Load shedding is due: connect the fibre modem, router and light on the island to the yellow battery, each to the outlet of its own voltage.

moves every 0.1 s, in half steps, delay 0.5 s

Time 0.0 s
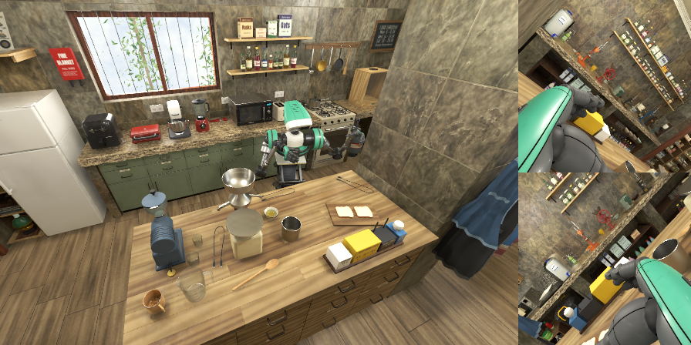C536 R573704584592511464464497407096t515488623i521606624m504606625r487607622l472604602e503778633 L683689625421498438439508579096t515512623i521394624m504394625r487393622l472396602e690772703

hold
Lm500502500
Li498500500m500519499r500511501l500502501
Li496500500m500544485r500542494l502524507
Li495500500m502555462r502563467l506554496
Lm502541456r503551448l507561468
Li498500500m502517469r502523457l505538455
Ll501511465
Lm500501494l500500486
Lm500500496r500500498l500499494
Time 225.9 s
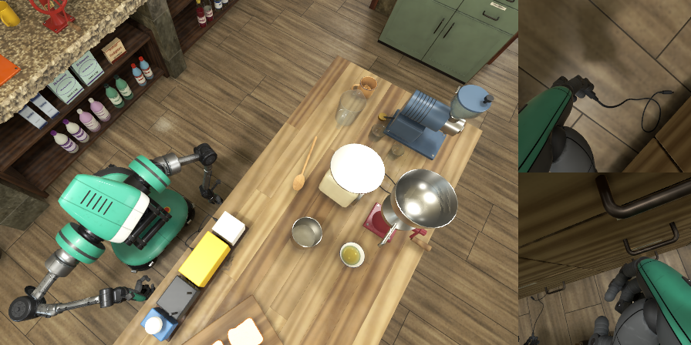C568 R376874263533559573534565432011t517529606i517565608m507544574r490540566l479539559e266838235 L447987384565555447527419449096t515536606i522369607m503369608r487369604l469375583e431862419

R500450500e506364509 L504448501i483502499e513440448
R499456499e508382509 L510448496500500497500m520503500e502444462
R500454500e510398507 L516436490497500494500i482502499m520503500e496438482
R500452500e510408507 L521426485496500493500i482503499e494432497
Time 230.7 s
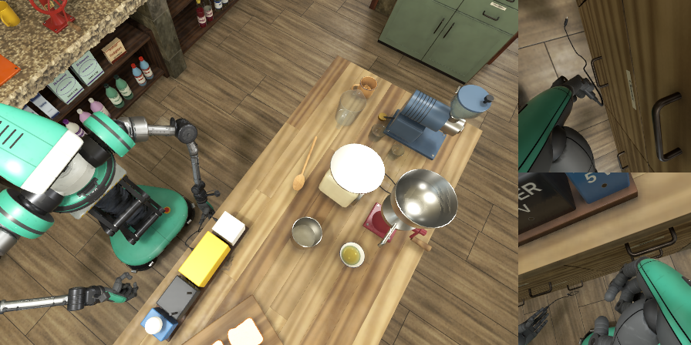C568 R376821263534559573534565432011t517529606i517565608m507544574r490540566l479539559e274739243 L431907335485530406463410477096t515536606i522370607m503370608r487369604l469375583e416802420

L522512577524570456500e471508534
L532512592530570456500e473504532
L541510608534570458500e474500531
L550508622539568462500e476498529
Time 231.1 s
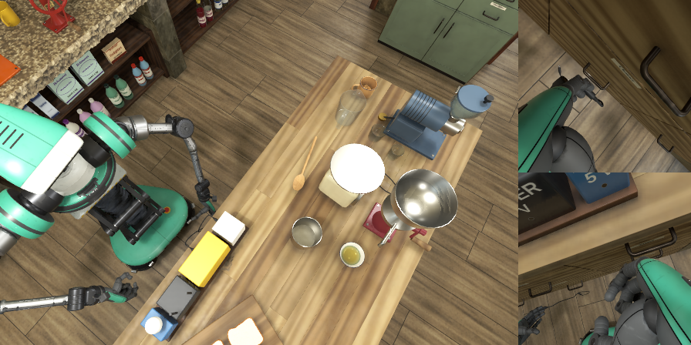C568 R376821263534559573534565432011t517529606i517565608m507544574r490540566l479539559e274739243 L429909343450550429430428498096t515536606i522370607m503370608r487369604l469375583e410805427

L557504635543564466500e476498529
L561494645547558471500i478505498e477494531
L561484650551554475500e479492529
L559474652551550481500e481490527
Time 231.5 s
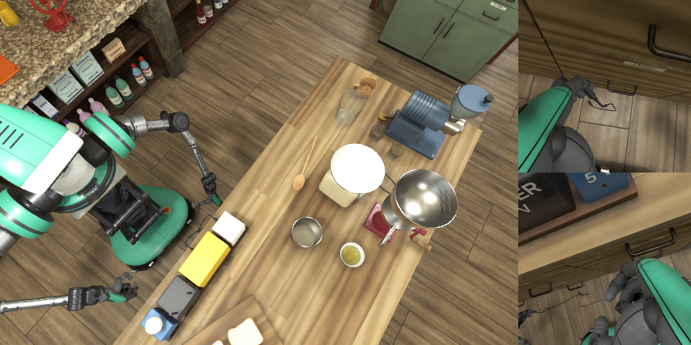C568 R376821263534559573534565432011t517529606i517565608m507544574r490540566l479539559e274739243 L434912362443575466418447521096t515536606i522370607m503370608r487369604l469375583e404806434

L557464652551546486500i478504498e481490524
L552456648551540489500e483488522
L545450638550534493500e486490520
L538446625547528496500m522502500e487490518
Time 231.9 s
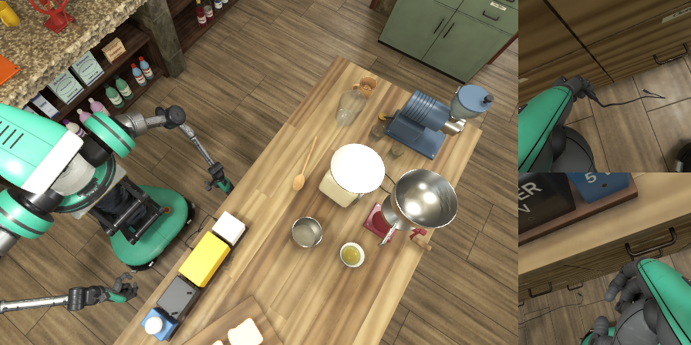C568 R376821263534559573534565432011t517529606i517565608m507544574r490540566l479539559e274740243 L447912394458589517421454540096t515536606i522371607m503370608r487369604l469375583e399805441

L531446609542522500500i478504498e490490515
L526446595538518502500e491492511
L520452578533514502500m522502499e493494510
L516458562527512502500e494494508
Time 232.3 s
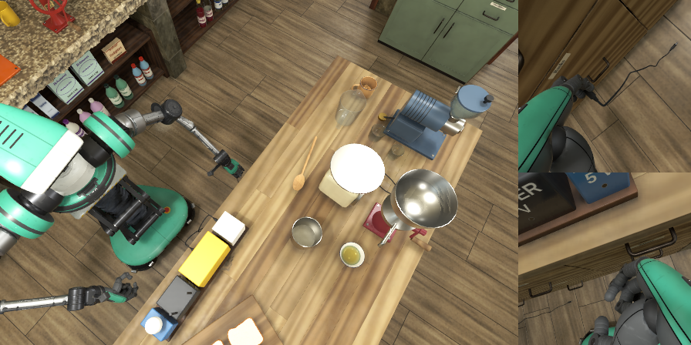C568 R376821263534559573534565432011t517529606i517565608m507544574r490540566l479539559e274739243 L459902427475578558429445544096t515536606i522371607m503370608r487369604l469375583e396803446

L509468547520508503500e494496506
L507476530513504502500m522502498e497496503
L503490514506502500500
Li478504498
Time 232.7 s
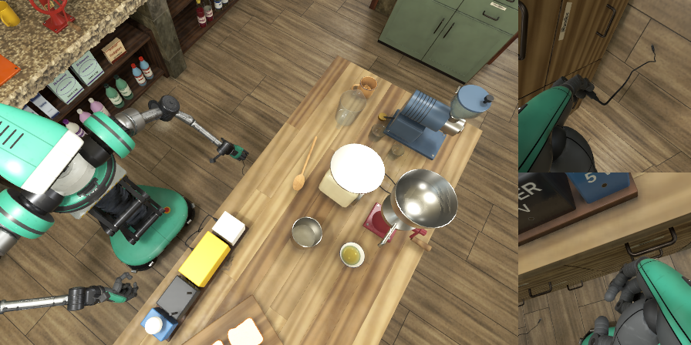C568 R376821263534559573534565432011t517529606i517565608m507544574r490540566l479539559e274739243 L465891448484559580435433536096t515536606i522370607m503370609r487369604l469375583e394801449

hold
hold
hold
hold
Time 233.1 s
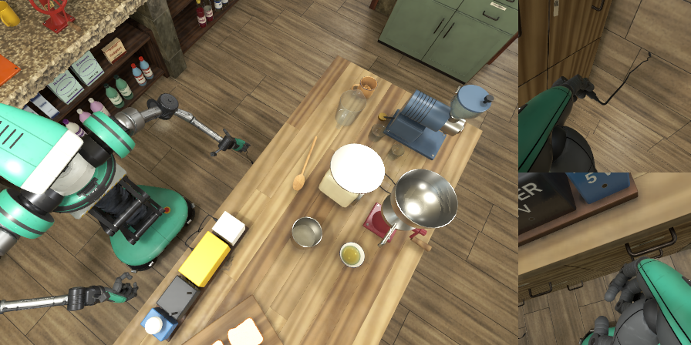C568 R376821263534559573534565432011t517529606i517565608m507544574r490540566l479539559e274739243 L467885456487550586437429532096t515536606i522370607m503370608r487369604l469375583e393800450

hold
L500498500
Li478505499
hold
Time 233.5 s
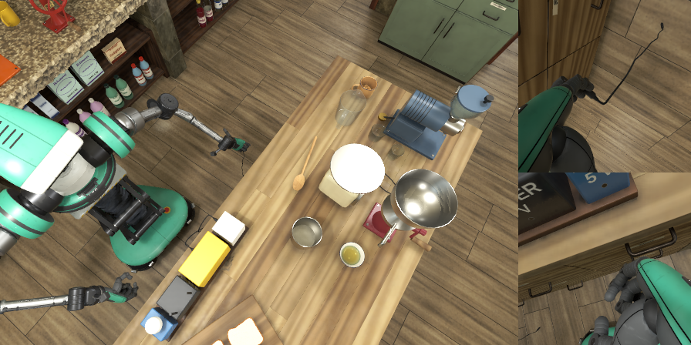C568 R376821263534559573534565432011t517529606i517565608m507544574r490540566l479539559e274739243 L467885456487550586437429532096t515536606i522370607m503370608r487369604l469375583e393800450

hold
hold
R500498500
R501488499
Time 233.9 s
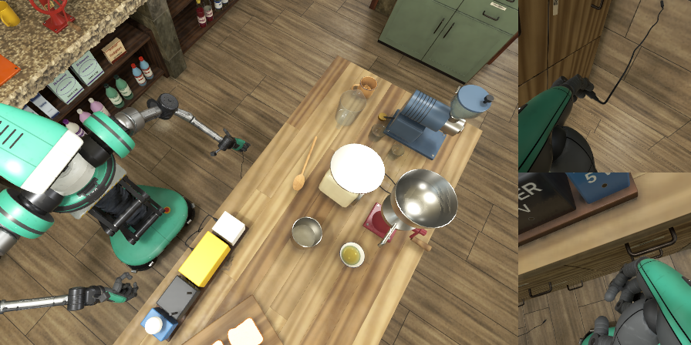C568 R376821263534559573534565432011t517529606i517565608m507544574r490540566l479539559e274739243 L467885456487550586437429532096t515536606i522370607m503370608r487369604l469375583e393800450

R504462496496500499500e486504503
R507428490492500497500e469516503
R504396484489502494500e455520505
R493368476486506494500e446526508
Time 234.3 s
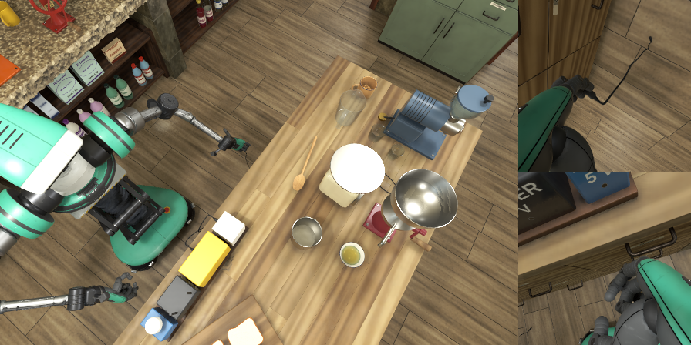C568 R376821263534559573534565432011t517529606i517565608m507544574r490540566l479539559e274739243 L467885456487550586437429532096t515536606i522370607m503370608r487369604l469375583e393800450

R475348466480512494500e442530512
R455340457476518493500e440538514 Li478506499
R438342451476524490500e443540516
R421356451479528490500e452542517
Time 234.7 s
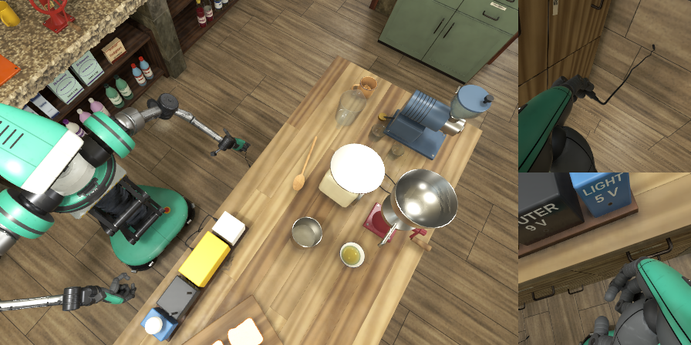C568 R377808260536562570535560428011t517529606i517565608m507544574r490540566l479539559e268742243 L467885456487550586437429532096t515536606i522370607m503370608r487369604l469375583e393800450

R416380457483530491500e460542514
R424410465487528493500
R444442477490520496500
R469470488494510497500 Lm523501498
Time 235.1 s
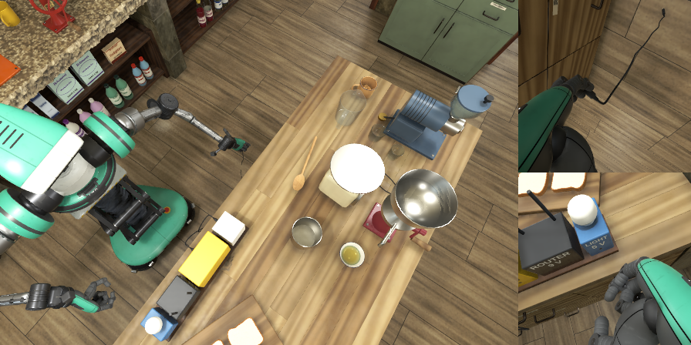C568 R368772250549571551526544414011t517529606i517565608m507544574r490540566l479539559e255749246 L467885456487550586437429532096t515536606i522370607m503370608r487369604l469375583e393800450

hold
hold
hold
hold
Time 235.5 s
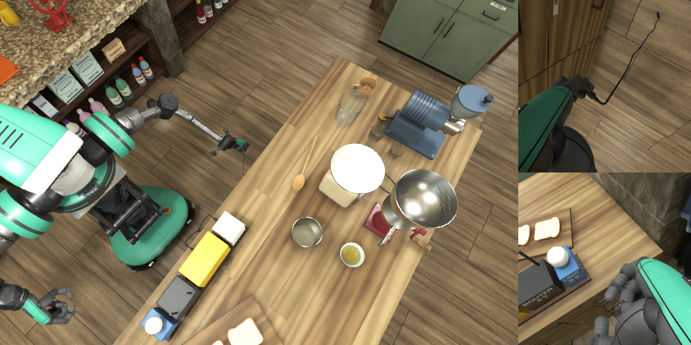C568 R354755243560572534512534407011t517529606i517565608m507544574r490540566l479539559e249757249 L467885456487550586437429532096t515536606i522370607m503370608r487369604l469375583e393800450

hold
B500503500
B501509500
Lm523501498 B503517501
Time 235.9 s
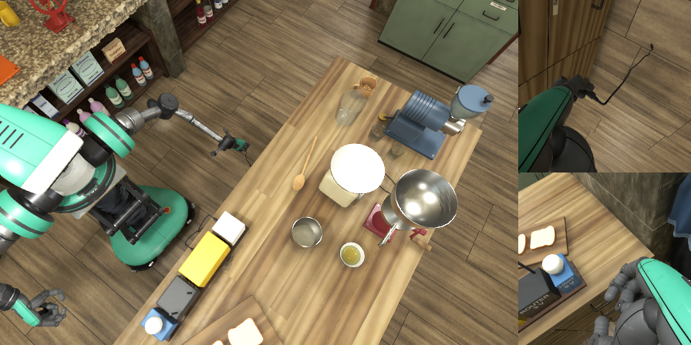C568 R354755242561572534512534407011t517529606i517565608m507544574r490540566l479539559e248757249 L467885456487550586437429532096t515536606i522370607m503370608r487369604l469375583e393800450

Li478505500 B504525501
B505533501
Lm523501498 B506540501
B507547502
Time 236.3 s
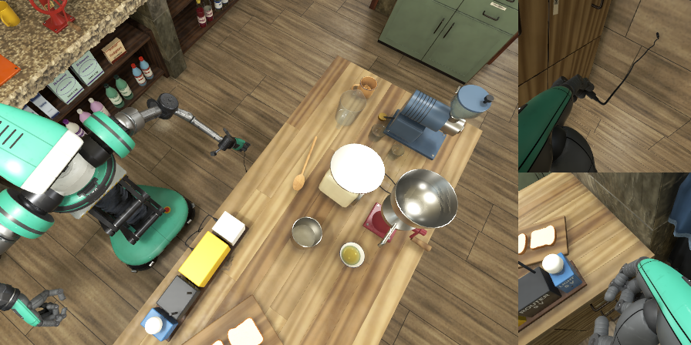C568 R354755243561572534512534407011t517529606i517565608m507544574r490540566l479539559e249757251 L468885457487550586437429532096t515536606i522370607m503370608r487369604l469375583e394800451

B507552502
Li478507499 B508557502
B509561502
B510564502
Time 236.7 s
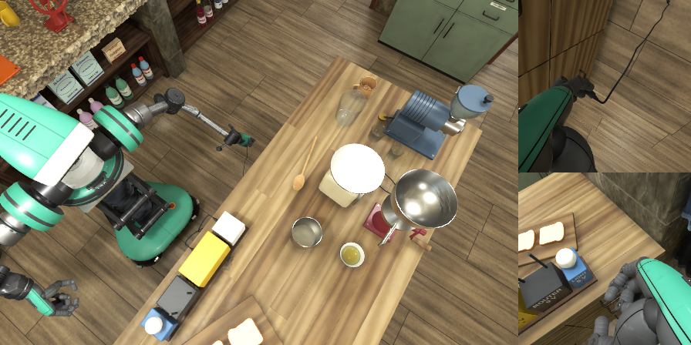C568 R364755252561572534512534407011t517529606i517565608m507544574r490540566l479539559e259757259 L478885466487550586437429532096t515536606i522369607m503369608r487369604l469375583e404800460

B510566502
B510567502
B509566502
Lm522502498 B509564502
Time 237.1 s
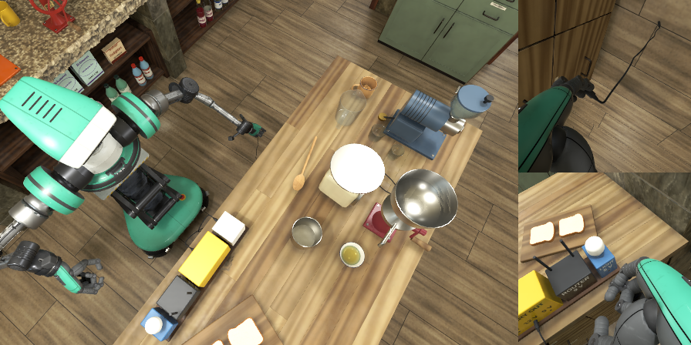C568 R385755271560572535513534407011t517529606i517565608m507544574r490540566l479539559e277757275 L497885486486550586437429531096t515536606i522370607m503369608r487369604l469375583e420800477

B509562502
B509559502
B508554502
B507548502
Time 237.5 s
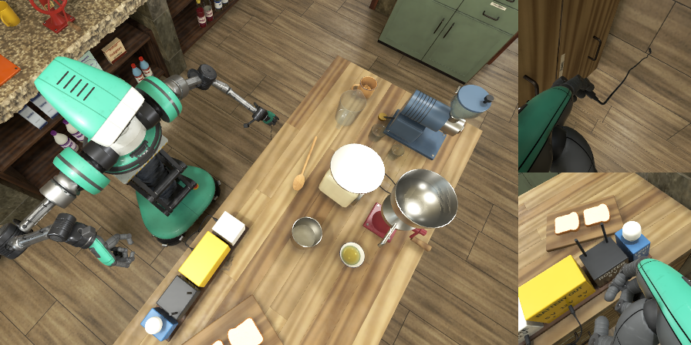C568 R406755291560572535513534407011t517529606i517565608m507544574r490540566l479539559e298757294 L517885506486550585437429531096t515536606i522370607m503370608r487369604l469375583e440800497

B506542501
B505535501
Lm523501498 B504527501
B503519501
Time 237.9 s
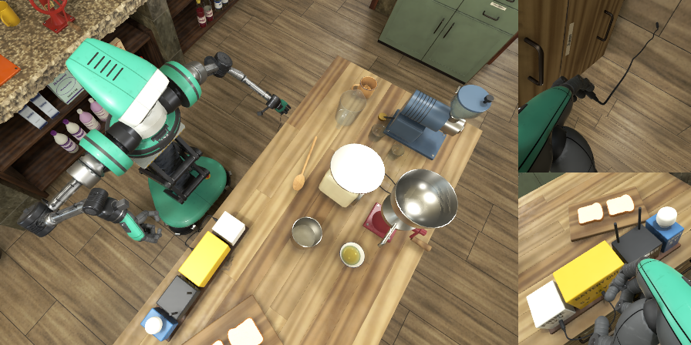C568 R425755309560572535514534407011t517529606i517565608m507544574r490540566l479539559e317757311 L534886524485550585437429531096t515536606i522370607m503370608r487369604l469375583e458800515

B501511500
Li478506499
hold
B501501500
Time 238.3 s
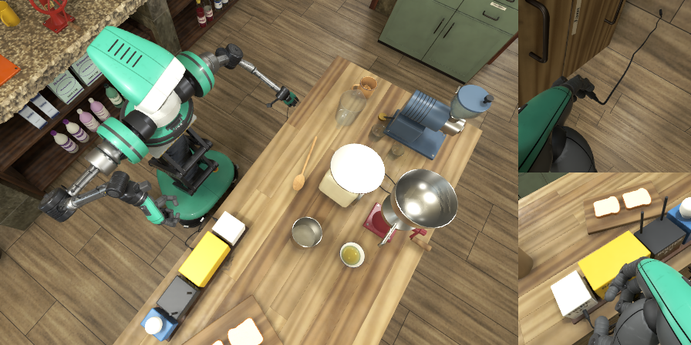C568 R435755318560572535514534407011t517529606i517565608m507544574r490540566l479539559e328757321 L543886534485550585437429531096t515536606i522370607m503370608r487369604l469375583e468800526

B501502500
Lm523501498 B501503500
B500504500
B500505500
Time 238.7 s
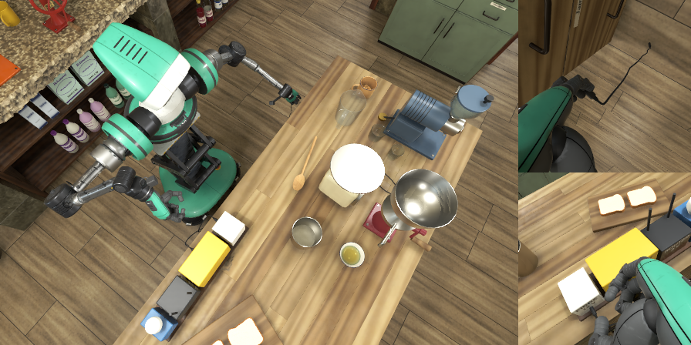C568 R435755319560572536514534407011t517529606i517565608m507544574r490540566l479539559e330757324 L544885535485550585436429531096t515536606i522370607m503370608r487369604l469375583e470800528

B500505500
B501506501
B501507501
Li478506499 B501507500
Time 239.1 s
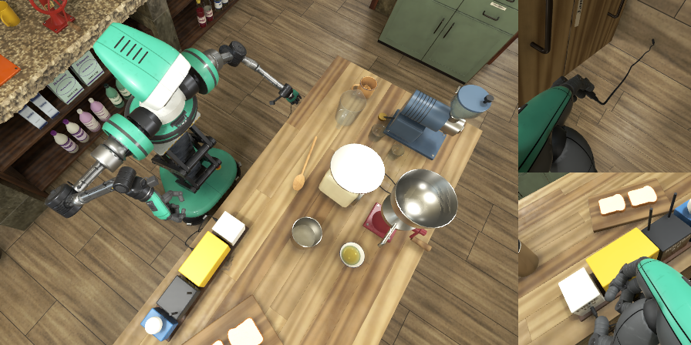C568 R437755320560572536514534407011t517529606i517565608m507544574r490540566l479539559e331757324 L545885537485550585437429531096t515536606i522370607m503370608r487369604l469375583e471800528

B501508500
B502509500
Li478505499 B502509500
Lm523500498 B501509500
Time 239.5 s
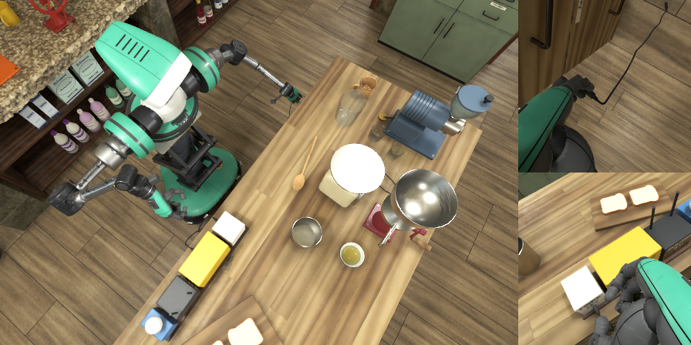C568 R439755322560572536514534407011t517529606i517565608m507544574r490540566l479539559e333757326 L547885538485550585436429530096t515536606i522370607m503370608r487369604l469375583e473800530

B501510501
B502510501
Li478506499 B502511500
Lm523502498 B501511500
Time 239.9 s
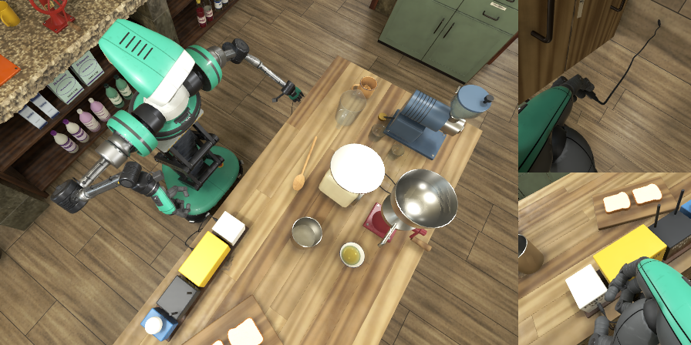C568 R442755325560572536514534407011t517529606i517565608m507544574r490540566l479539559e336757329 L550885541485550585437429530096t515536606i522370607m503369608r487369604l469375583e476800533

B501511500
Li478506499 B502511501
Li478506499 B502511500
B502511500
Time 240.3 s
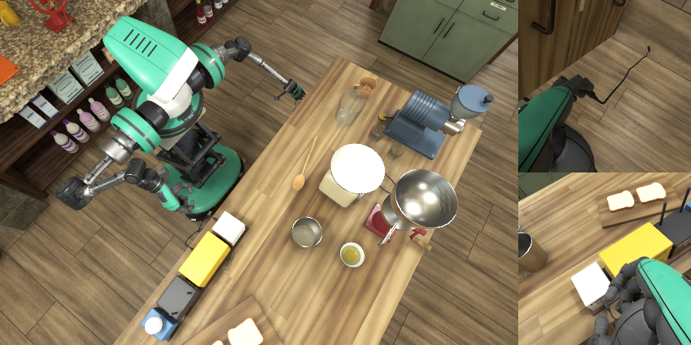C568 R444755328560572536515534407011t517529606i517565608m507544574r490540566l479539559e339757332 L552885544485550585436429530096t515536606i522370607m503369608r487369604l469375583e478800536

B502511500
B502511501
B501511501
B501511500
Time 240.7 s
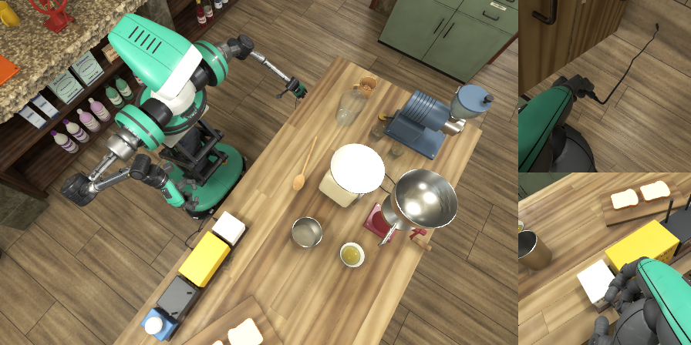C568 R448755331560572536515534407011t517529606i517565608m507544574r490540566l479539559e343757335 L555885547485550585436429530096t515536606i522370607m503369608r487369604l469375583e482800539

B501510500
Lm522502498 B502510500
B502510501
B501509500
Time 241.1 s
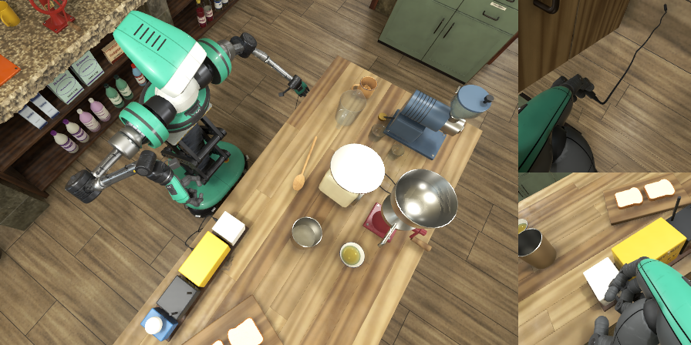C568 R452755334560572536515534407011t517529606i517565608m507544574r490540566l479539559e346757338 L559885551485550585436429530096t515536606i522370607m503369608r487369604l469375583e485800543

Li478506500 B501508500
B501508500
B501507501
B501507501
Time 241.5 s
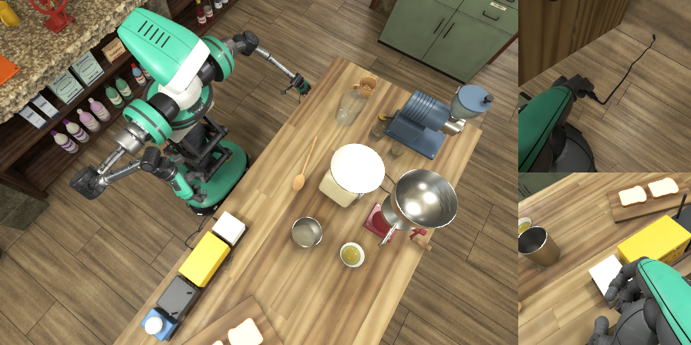C568 R455755337560572536515534407011t517529606i517565608m507544574r490540566l479539559e349757341 L562885554485550585436429530096t515536606i522370607m503370608r487369604l469375583e488800546

B501506500
B501505500
B501504500
B501504500
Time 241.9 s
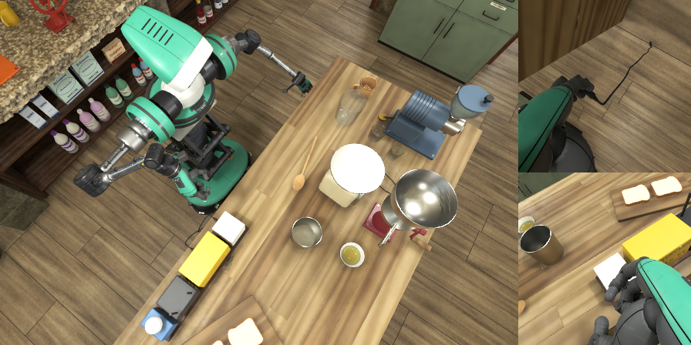C568 R457755340559572536515534407011t517529606i517565608m507544574r490540566l479539559e352757343 L564885557484550585436429530096t515536606i522370607m503370608r487369604l469375583e490800548

Lm523501499 B500503500
B500502500
hold
Li478506499
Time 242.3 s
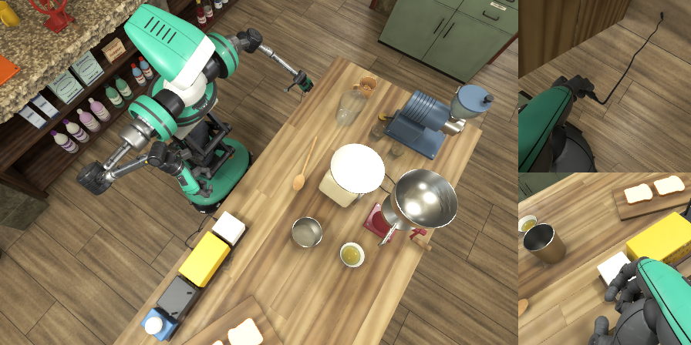C568 R459755341559572536515534407011t517529606i517565608m507544574r490540566l479539559e353757345 L566885558484550585436429530096t515536606i522370607m503370608r487369604l469375583e492800550

hold
hold
hold
Lm522502498
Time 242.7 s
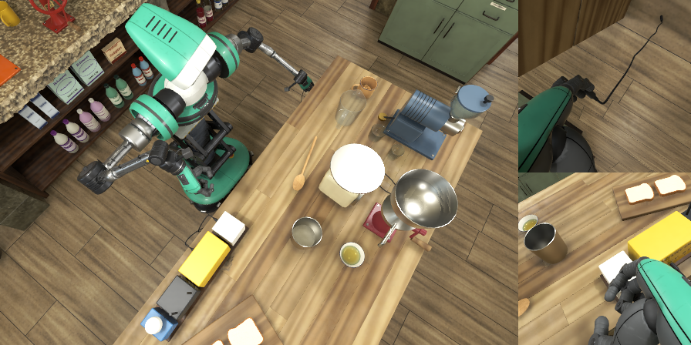C568 R459755342560572536515534407011t517529606i517565608m507544574r490540566l479539559e354757345 L566885559484550585436429530096t515536606i522370607m503370609r487369604l469375583e492800550

Li478506498m522502497
hold
hold
Lm523501498
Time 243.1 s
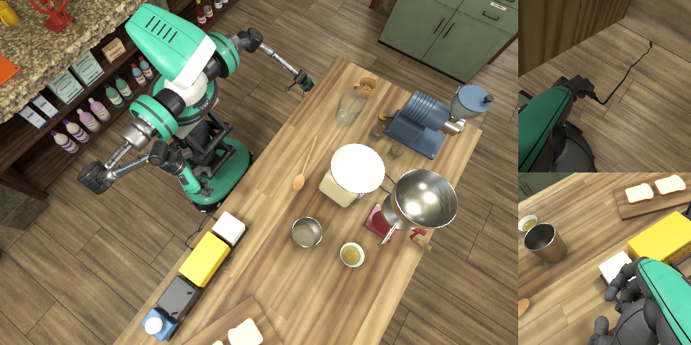C568 R459755342560572536515534407011t517529606i517565608m507544574r490540566l479539559e354757345 L566885559484550585436429530096t515536606i522370607m503370609r487369604l469375583e492800550

Li478505499
hold
Lm523501499
Li478506500
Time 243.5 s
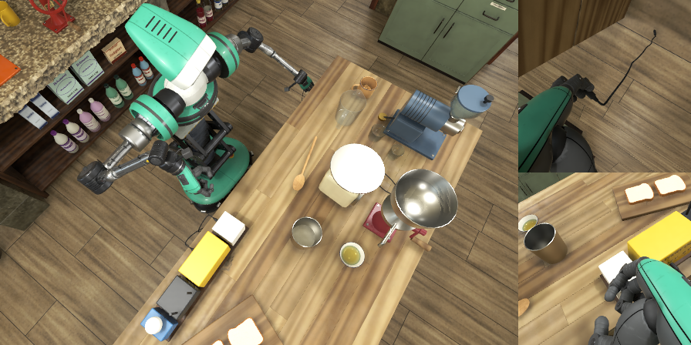C568 R459755342560572536515534407011t517529606i517565608m507544574r490540566l479539559e354757345 L566885559484550585436429530096t515536606i522371606m503370608r487369604l469375583e492800550

hold
hold
hold
hold
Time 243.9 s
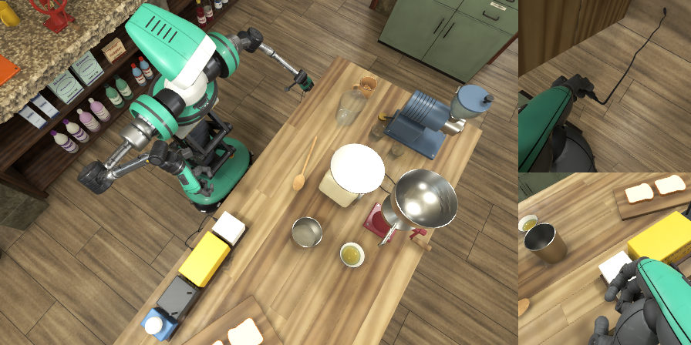C568 R459755342560572536515534407011t517529606i517565608m507544574r490540566l479539559e354757345 L566885559484550585436429530096t515536606i522370606m503369608r487369604l469375583e492800550

hold
hold
Li478505499m523501498
hold
